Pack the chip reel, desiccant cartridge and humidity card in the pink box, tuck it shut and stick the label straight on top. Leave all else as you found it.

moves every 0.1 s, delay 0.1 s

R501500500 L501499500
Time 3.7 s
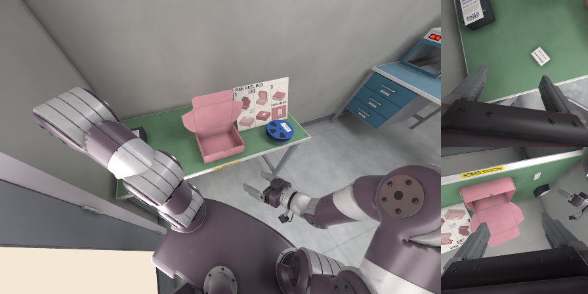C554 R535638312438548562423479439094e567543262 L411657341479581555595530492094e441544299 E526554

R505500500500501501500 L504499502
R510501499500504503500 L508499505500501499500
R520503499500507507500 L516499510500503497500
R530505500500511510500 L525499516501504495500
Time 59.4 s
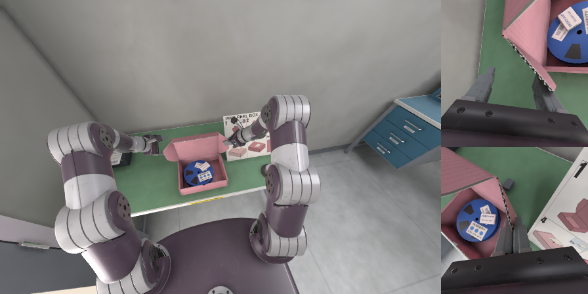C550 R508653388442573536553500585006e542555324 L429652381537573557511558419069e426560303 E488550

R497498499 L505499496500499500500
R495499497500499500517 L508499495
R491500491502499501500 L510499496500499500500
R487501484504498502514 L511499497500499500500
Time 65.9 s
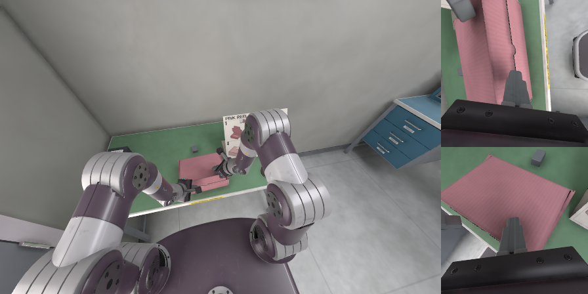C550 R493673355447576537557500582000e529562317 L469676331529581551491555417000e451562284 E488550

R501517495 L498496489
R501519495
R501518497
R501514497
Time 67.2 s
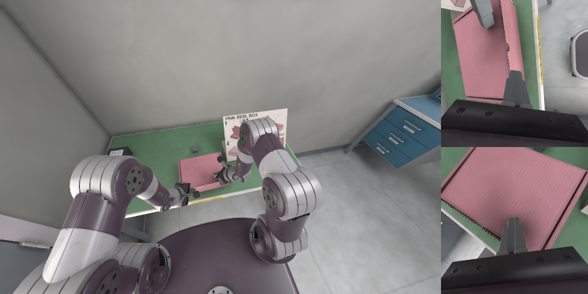C549 R494684353447577536557500582000e528569322 L466676329529581551492555417000e448562284 E488550

R506466496500501500540 L459495518502495502500
R514463496500503500500 L452493518502494502500
R524466500500506499500 L450492516502494503510
R535474505499510499500 L450492515502494503506
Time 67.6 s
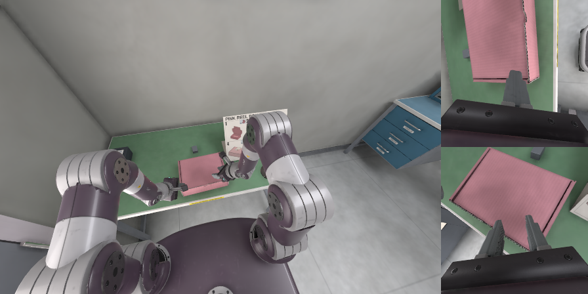C549 R499670352448577538559500580040e534556312 L448674337523580555496558418000e438561286 E488550

R545482508499513499500 L449492514502494503500
R550489509499515499500 L448492513502494503508
R551494507499515499500 L448492511502494503513
R551498502499515499500 L448492510503493504500
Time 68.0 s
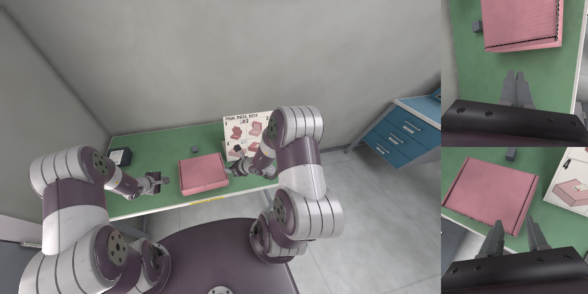C550 R518663355457578546574501567040e544551308 L426671343516579559501560420015e427561287 E488550

R547501496499515498500 L448493509503493504507
R532500493499511498500 L448493509502494503500
R515498494500506499500 L447494509502494503506
R505498496 L447495509502494503500
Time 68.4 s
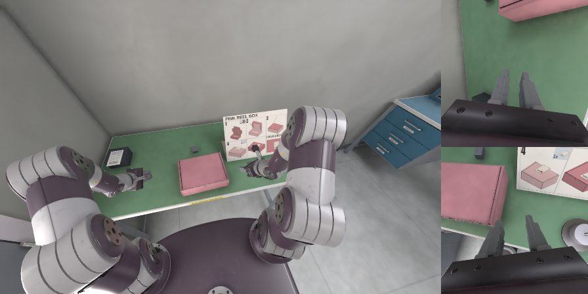C549 R534663354467579552585500553040e550550305 L403668347508577563506563422028e417562287 E488550

L447495509503494503506
L447496509503494503500
L448497509502494503500
L448498509502494503500
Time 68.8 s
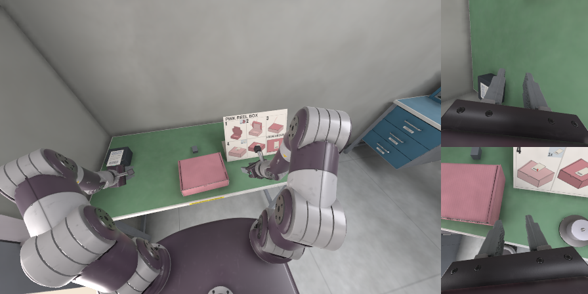C550 R535663354468579553585500552040e550550305 L380667351500575566510565425034e407567287 E488550

L448500509503493503500
L448502509503493503500
L449505510503494504503
L450508511503494504500
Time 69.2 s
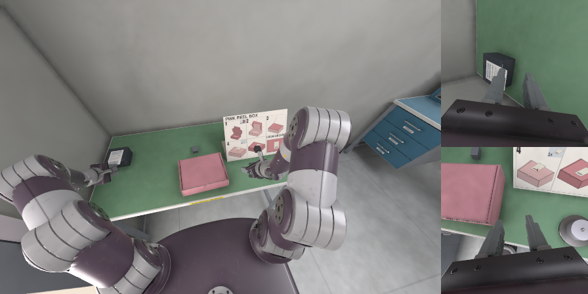C549 R535663354468579553585500552040e550550305 L357669355492573568514568428034e397576289 E488550

L455510511502494503500
L469508508502496502500
L483503505502497502500
L494499502
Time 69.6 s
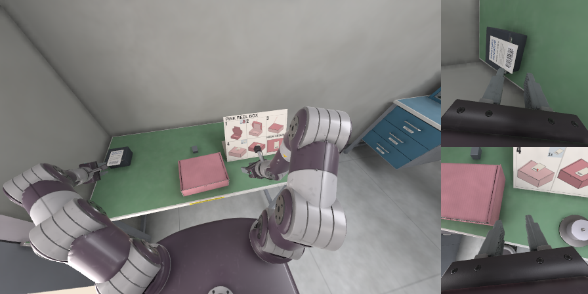C550 R535663354468579553585500552040e550550304 L341673359485571569516570431037e391585290 E488550

hold
L501498500
hold
L501499501
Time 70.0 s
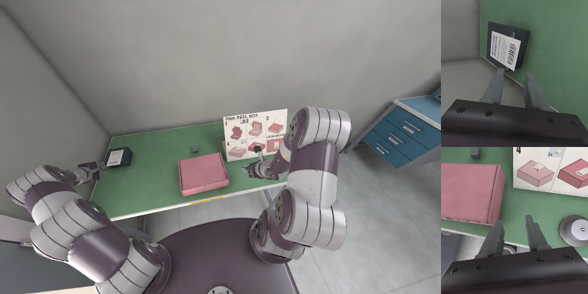C549 R535663354468579553585500552040e550550305 L339673360484571569516571431037e390586290 E488550

L502501504
L503503508500501500500
L505507515
L506511520500501500500
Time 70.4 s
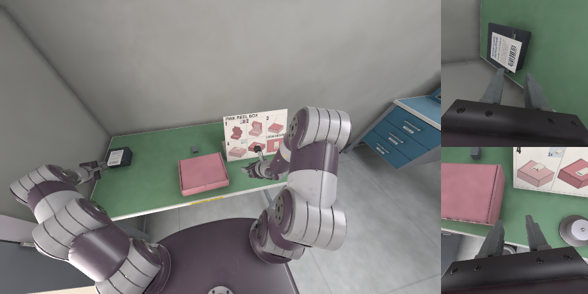C549 R535663354468579553585500552040e550550305 L340675363484571569516571431037e390589293 E488550

L504513520
L501514518500501500500
L499514516
L498512513
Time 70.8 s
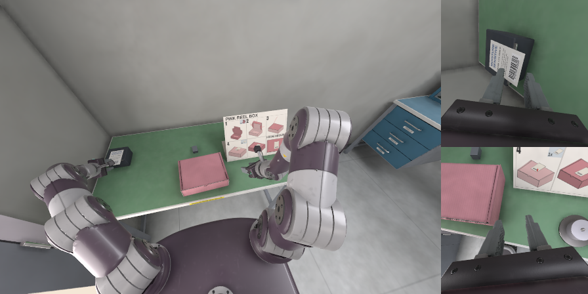C550 R535663354468579553585500552040e550550304 L341681372486571569515570430037e390598298 E488550

L499508509
L500504506
hold
L500499500
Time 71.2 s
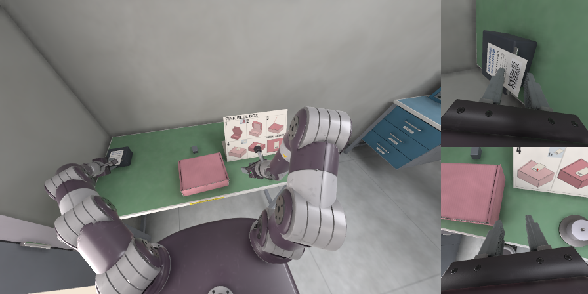C550 R535663354468579553585500552040e550550304 L340685375486571569515570431037e390602299 E488550

hold
L501499499500500501463
hold
hold
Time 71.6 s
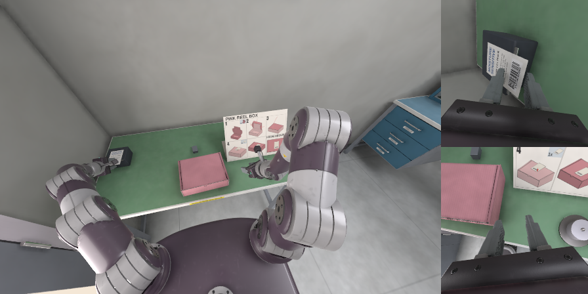C550 R535663354468579553585500552040e550550304 L340685376485571569515570431020e390602299 E488550

L500497501501500500500
hold
hold
hold
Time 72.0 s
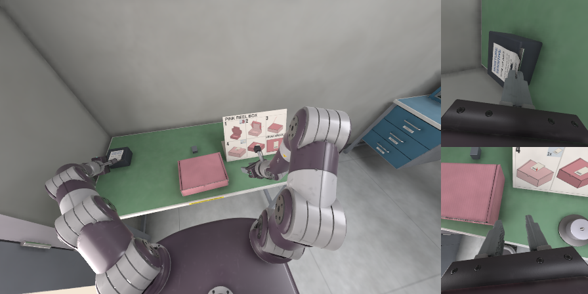C549 R535663354468579553585500552040e549550305 L339682377485569571514573433001e389602300 E488550

L502508496
L502504497
L502496498
L501486498
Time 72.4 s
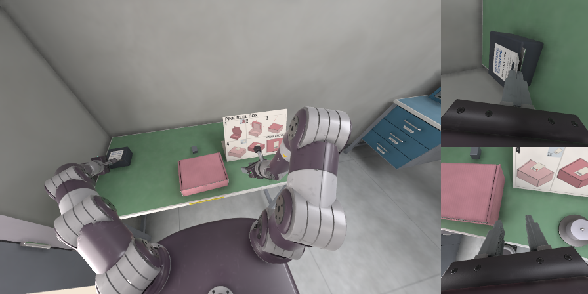C550 R535663354468579553585500552040e550550304 L339682377485569571515572432000e390600299 E488550

L501473498
L502467498
L503467499
L502470499
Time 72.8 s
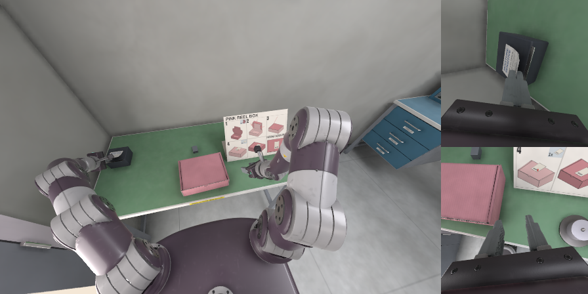C549 R535663354468579553585500552040e550550304 L340671376485570570515571431000e392590299 E488550

L501477499
L500486499
L501493499
hold
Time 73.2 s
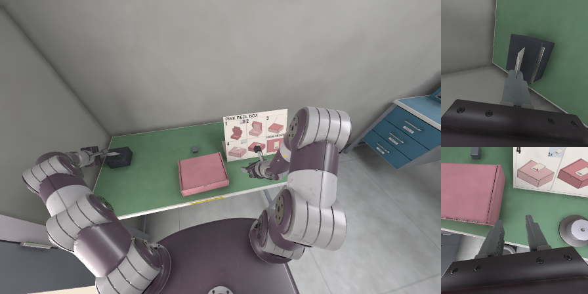C550 R535663354468579553585500552040e550550304 L340663376485571569515571431000e393585298 E488550

hold
hold
hold
hold
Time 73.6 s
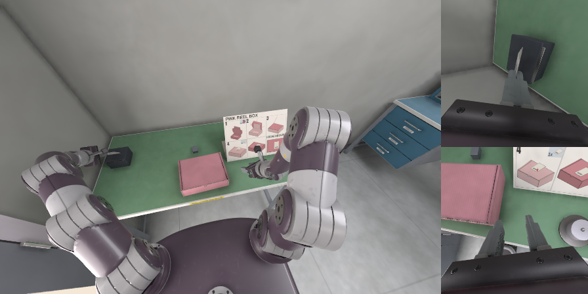C550 R535663354468579553585500552040e550550304 L340663376486571569515571431000e393585298 E488550

L502498500
hold
hold
hold
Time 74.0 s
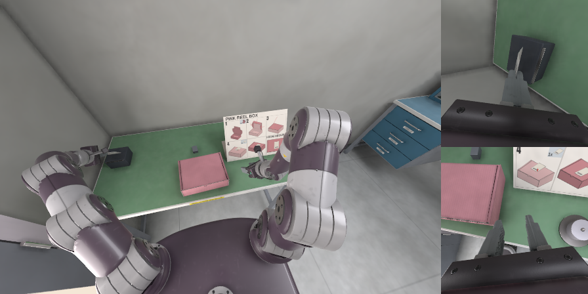C550 R535663354468579553585500552040e550550304 L340663376486571569515571431000e393585298 E488550

L505494494499497499500
L510490488498493498500
L517484481496489497500
L525480476495486496500
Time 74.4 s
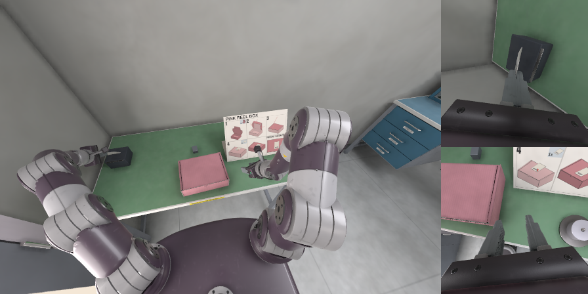C550 R535663354468579553585500552040e550550304 L342661374483572568519570431000e395580297 E488550

L536480474494484496500
L544483475494484497500
L548486477494485498500
L550490479494487499500
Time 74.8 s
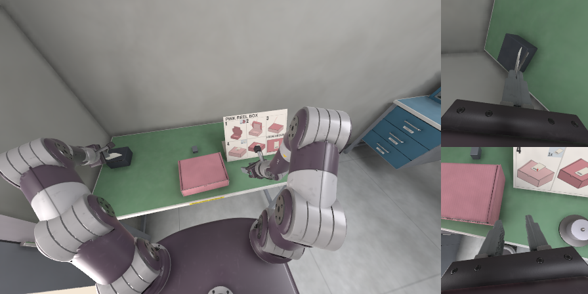C550 R535663354468579553585500552040e550550304 L358652363471578556541563433000e412558293 E488550

L551492481496489500500
L553494482497491501500
L553495483498493502500
L553496486499494503500
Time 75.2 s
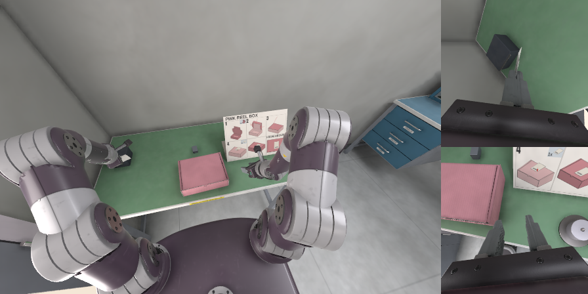C550 R535663354468579553585500552040e550550304 L380648356462580546550560438000e428550288 E488550

L553497488500496504500
L553497489501498504500
L553498491503500505500
L554499493505502505500
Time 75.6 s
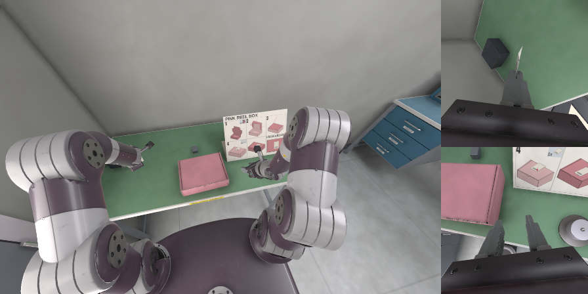C550 R535663354468579553585500552040e550550305 L403646351454576546549564441000e442548283 E488550

L555499495507505505500
L555499496509506505500
L555500497510508504500
L555501499510510503500
